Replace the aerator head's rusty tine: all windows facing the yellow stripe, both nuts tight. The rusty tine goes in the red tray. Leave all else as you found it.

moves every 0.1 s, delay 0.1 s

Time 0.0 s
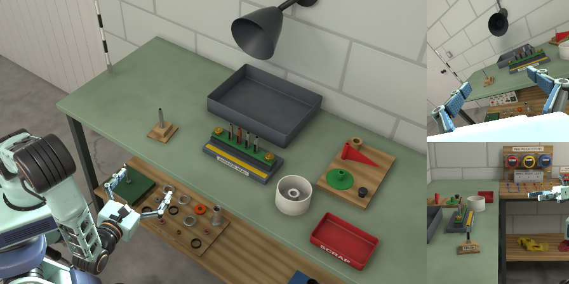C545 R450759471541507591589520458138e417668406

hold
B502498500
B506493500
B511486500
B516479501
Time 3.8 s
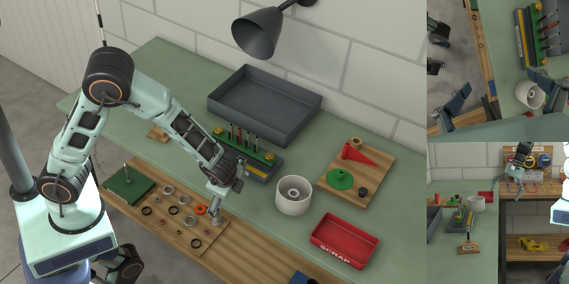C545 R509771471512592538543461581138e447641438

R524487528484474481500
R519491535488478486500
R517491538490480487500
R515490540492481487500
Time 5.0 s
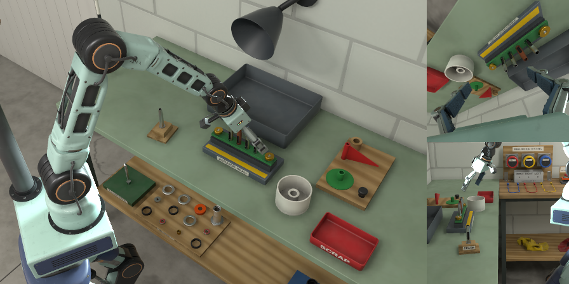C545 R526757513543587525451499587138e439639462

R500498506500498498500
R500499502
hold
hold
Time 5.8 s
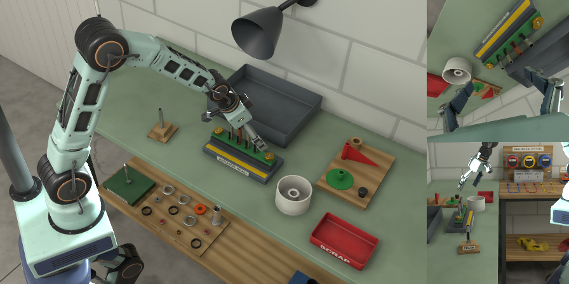C545 R528757515542588525466490594122e440640465

R517506500514542517460
R518506500513544517460
R517506500513546517460
R517507500512547516468
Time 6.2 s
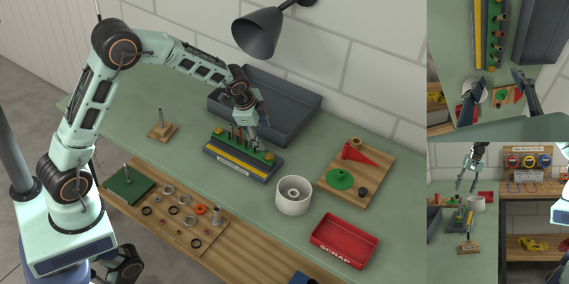C545 R536759515532593519534470589064e446645473

R516508500510548515500
R513509500509547514500
R508510500508548513500
R504512499506548512500
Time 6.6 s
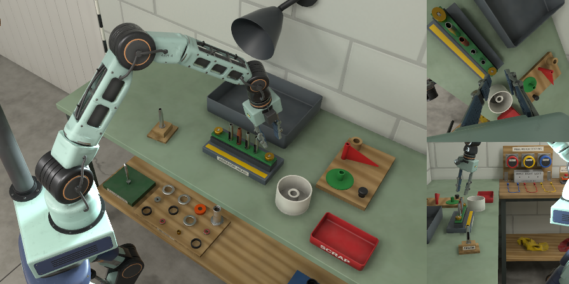C545 R542763515522597514589475537040e452654483

R501514500504548512500
R499515500504549511500
R499516500502550510500
R499515500501550509500
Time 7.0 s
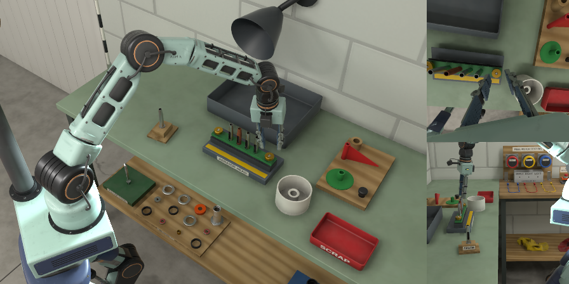C545 R543769515512599507593492464040e455663493

R500515500500548508500
R499513499499543507500
R499510499498533505500
R500506500499522503500
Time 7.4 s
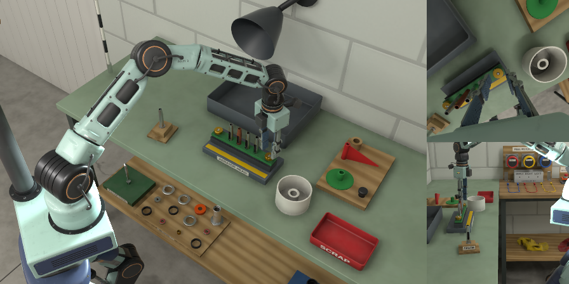C545 R543775515502600501550500413040e459674500

R500503500499512501500
hold
R500500500500500500500
R500500500
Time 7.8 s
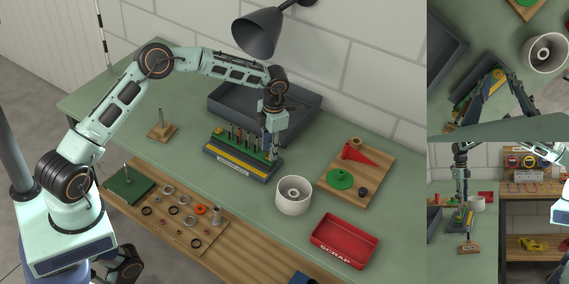C545 R542776515501600499536499407040e460678502

hold
hold
hold
R501504500
R501509500
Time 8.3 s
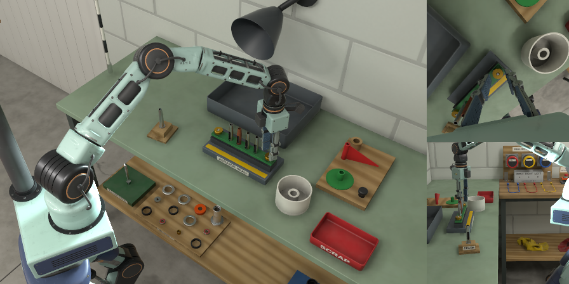C545 R543776515501600500536500407040e460677502

R501511500
R501509499500500500483
R500505499
hold
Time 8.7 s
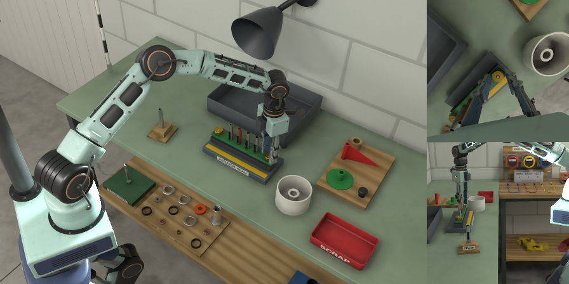C545 R543780515500600500536500407037e461679502

hold
hold
hold
R500500500500496500490
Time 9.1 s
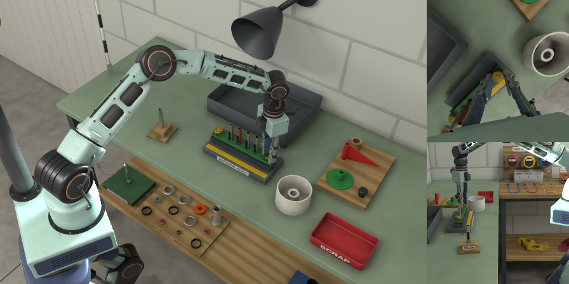C545 R543780515500600500536500407029e461680502

R500500500500475500500
R500500500500453501500
R500499500500444501500
R500499500500441500500
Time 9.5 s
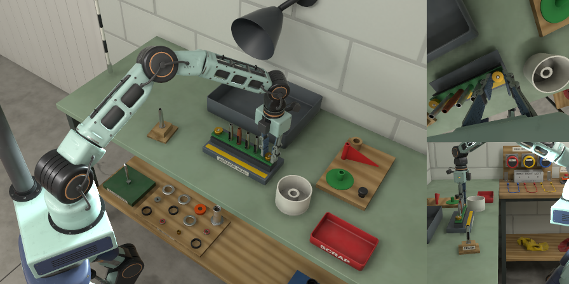C545 R543780515500600500575500434029e463678500

R500499500500441500500
R500499500500441500500
R500499500500442500500
R500499500500441500500
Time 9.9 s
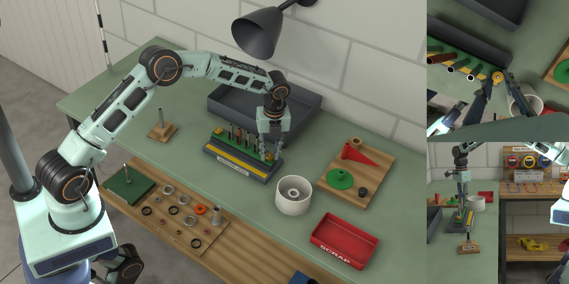C545 R543780515500600500599500517029e465675494

R500499500500441500500
R500499500500441501504
R500499499499441501500
R500499499499440500500
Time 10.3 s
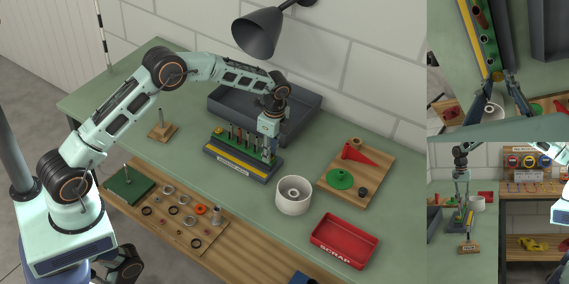C545 R543780515500600500549500587029e468673488

R500499499500441500500
R500499499500441501500
R500499499499441500500
R500499499500442500500
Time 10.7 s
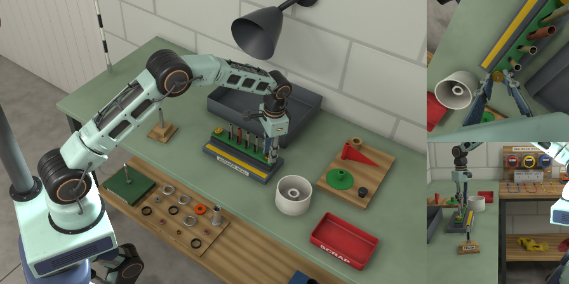C545 R543780515500600500462500593029e472672482

R500499498500441500500
R500500498499441500500
R500500498499441500500
R501500498499442500500
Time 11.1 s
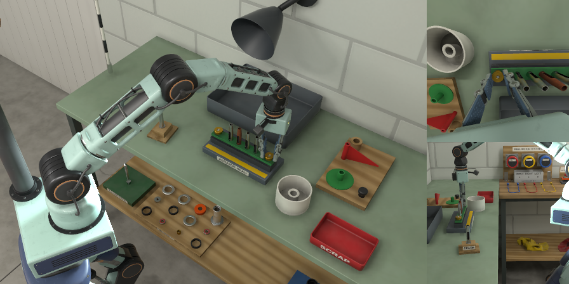C545 R543780515500600500404500528029e475672476

R501500498500441500500
R501500498500441500500
R501500498500441500500
R501500498499441499500
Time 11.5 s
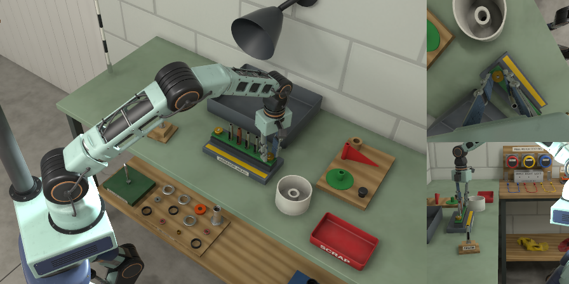C545 R543780515500600500417500444029e478673470

R501500498500441499500
R501500498500441500500
R501500498500441500500
R501500498500444499500
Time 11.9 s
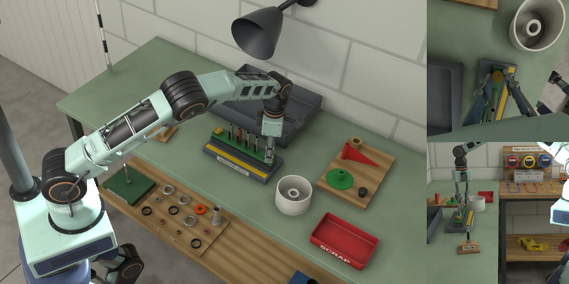C545 R543780515500600500492500400029e481675464

R501500498500457499500
R502500498500472500500
R502500498500478500500
R501500498500480500500
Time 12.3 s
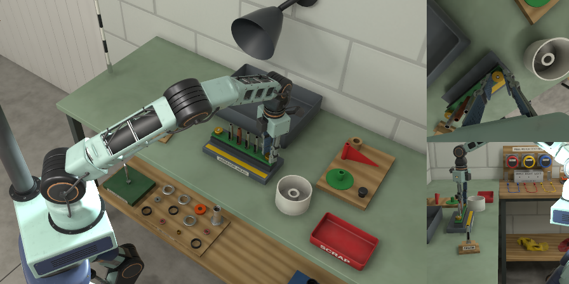C545 R543780515500600500549500413029e483677460

R500501498500480500500e509512486
R501501498500484500510e514521476
R501500497500492500509
hold
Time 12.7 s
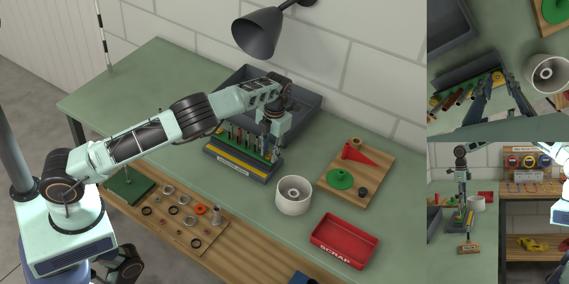C545 R543780515500600500570500429034e487682455

hold
hold
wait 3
R500501501
hold
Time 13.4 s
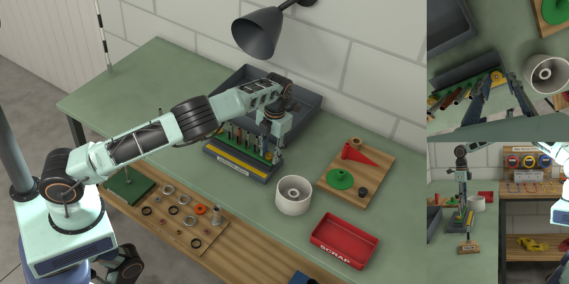C545 R543780515500600500571500429038e487683453

R499500501
hold
hold
R500499501500524500500e499498502
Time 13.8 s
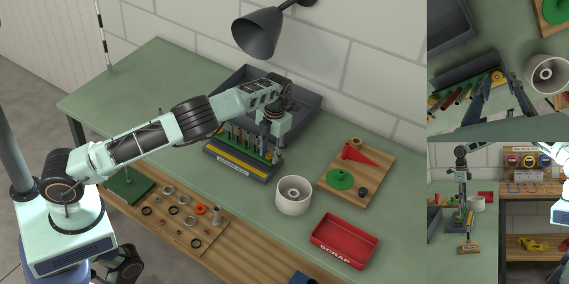C545 R543780515500600500571500429038e487683453

R499498502500549500500
R499499502500558500500
R500500501500558501500
R501500500500559501500
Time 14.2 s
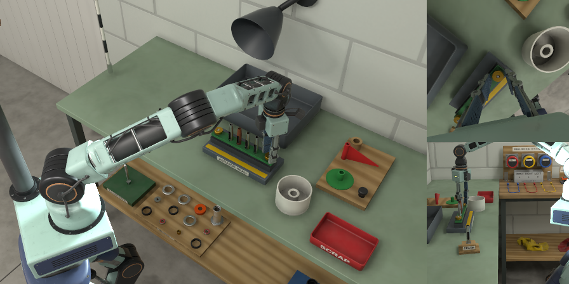C545 R542779516500600500520500402038e486680456

R500500500500559500500
R499500500500559500500
R500499500500559500500
R500500500500559500500
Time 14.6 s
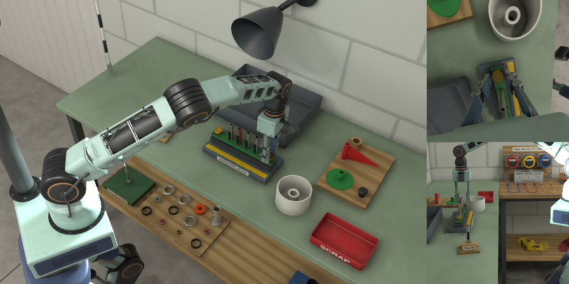C545 R542780515500600500436500423038e483677461

R500500500500558500500
R500500500500558500500
R501500500500559500500e495497510
R500500500500559500500
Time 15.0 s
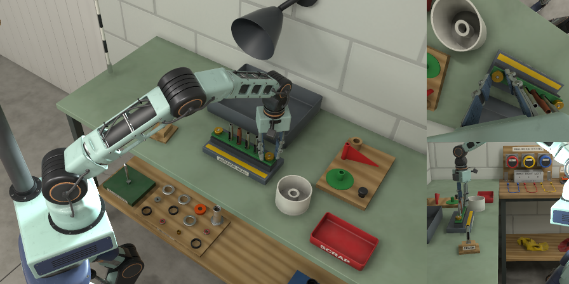C545 R542780515500600500400500501038e479674467

R500500500500558500500
R500500500500559500500
R500500500501559500500
R500500500501558500500
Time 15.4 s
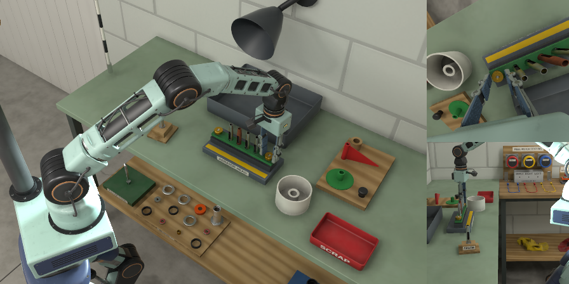C545 R543780515500600500439500579038e477673472

R500500500500559500500
R500500500500559500500
R500500500500558500500
R500500500500559500500
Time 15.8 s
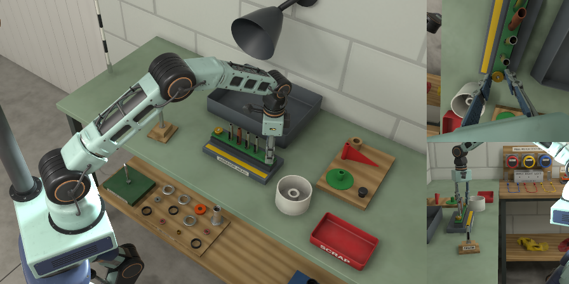C545 R543780515500600500523500597038e473672478

R500501500501559500500
R500500500501559500500
R500500500500559500500
R500500500500559500500
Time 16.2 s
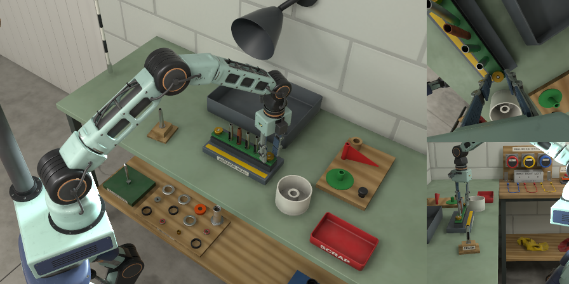C545 R543780515500600500590500543038e470672484

R500500500500558500500
R500500499500558500500
R500501500500558500500
R500501500500559500500
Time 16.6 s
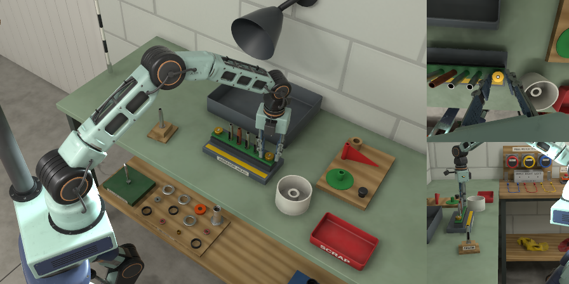C545 R543780515500600500590500457038e467674490

R500500500500555500484
R500500500500534500500
R500500500500511500500
hold
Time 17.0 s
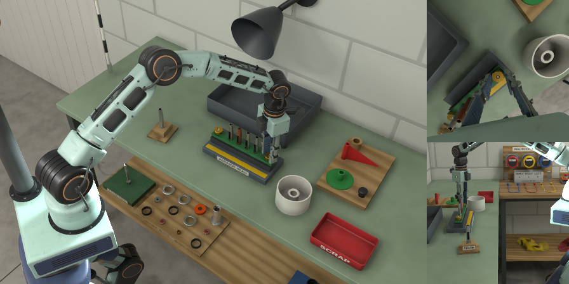C545 R543780515500600500538500407029e465676495

hold
hold
R500500500500496500500
R500500500500476500500e499499500
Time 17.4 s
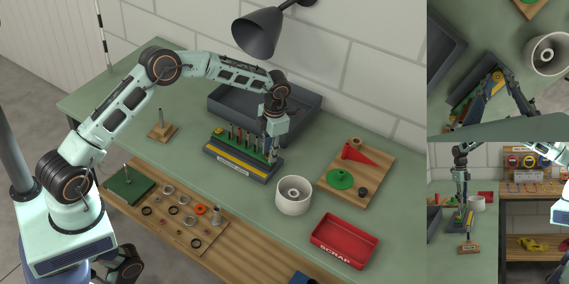C545 R543780515500600500537500407029e465676495

R500500500500453500500
R500500500500443500500
R500500500500441500500
R500500500500442500500
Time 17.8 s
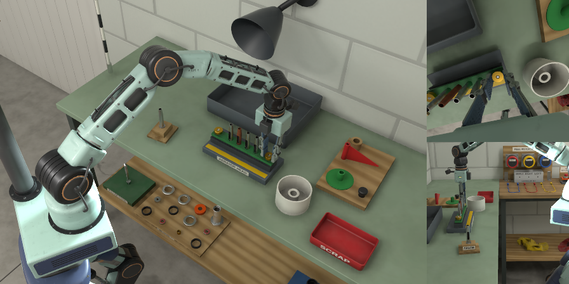C545 R543780515500600500582500443029e466675493

R500500501500442500500
R500499501500441500500
R500499501500441500500
R499499501500441500500
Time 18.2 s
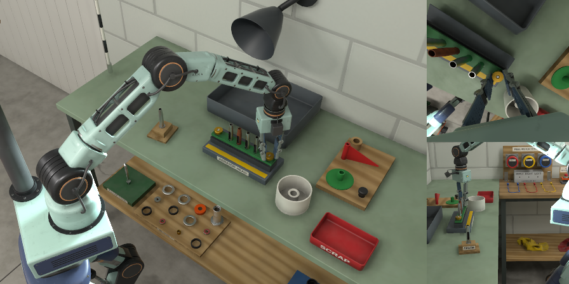C545 R543780515500600500596500527029e469673487

R499499501500441500500
R499499500500441501500
R499499500500442501500
R499499500500441501500
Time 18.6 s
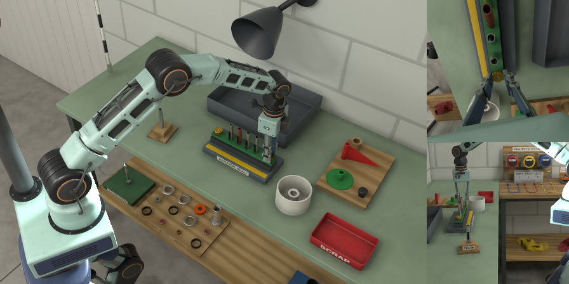C545 R543780515500600499538500592029e472672482

R499499500500442500500
R499499500500442500500
R499499500500441501500
R499499500499441501500
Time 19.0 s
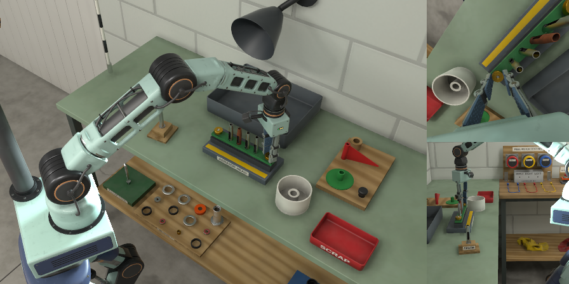C545 R543780515501600500453500588029e475671475

R499499500499441500500
R499499500500441500500
R499499500500441500500
R499499500500440500500
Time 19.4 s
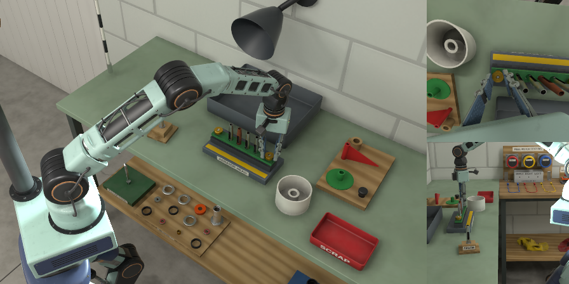C545 R543780515500600499402500518028e478673470

R499499500500441500500e510507484
R499499501500442500500
R499499500500442501500
R499499501500442501500
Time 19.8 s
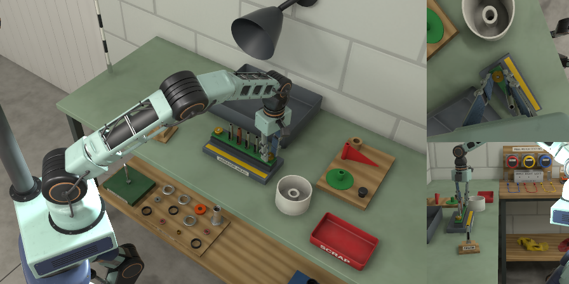C545 R543779515501600500425500434028e481675464

R499499501500441500500
R499499500500441500500
R499499500500441501500e509512485
R499499500500442501500
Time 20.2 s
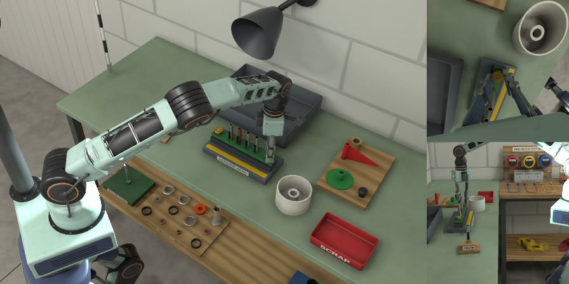C545 R543779515501600500504500400028e484678459

R499499500500446500510
R499499500501466500500
R499500500501488501500
R500501500500498501500
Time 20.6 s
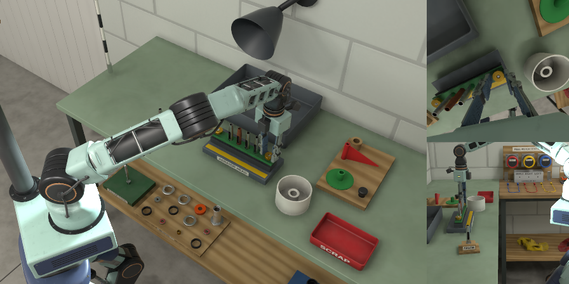C545 R542779516501600500570500428039e487682454

hold
hold
hold
hold
R500500500500525500500e499498502
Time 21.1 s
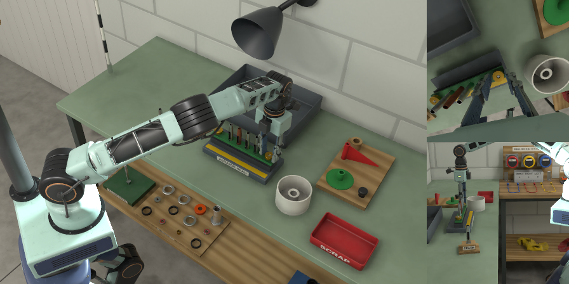C545 R542779516500600500571500430039e487682454

R500500500500550500500
R500500500500559500500
R500500500500558500500
R501500500500559500500
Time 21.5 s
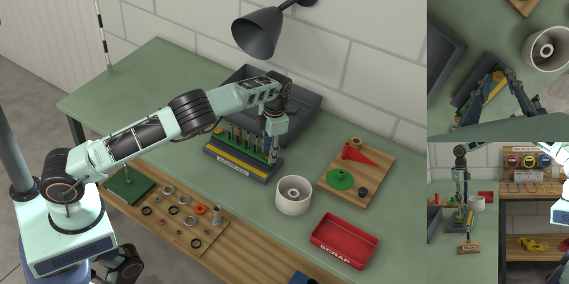C545 R542779516500600500520500402039e486680456

R500500500500559500500
R500500500500559500500
R500500500500558500500
R501500500500559501500
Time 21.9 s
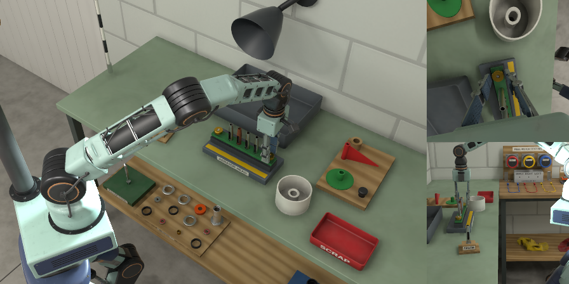C545 R542779516500600500437500423039e482676462

R500500500500558501500
R500500500500559500500
R500499500500558500500e493495510
R500499500500558500500
